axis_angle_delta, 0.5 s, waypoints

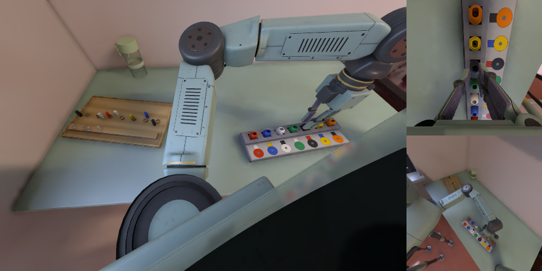R 313 -479 74, 0 0 -100, -96 28 0, 17. Base. Head -27 57. Camera 218 -32 429, 48 -24 -84, -45 -89 0

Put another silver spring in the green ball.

position: 7.7 15.2 1.8; rotation: 0.08 0.01 1.00 3.8
base: 0.0 0.0 0.0
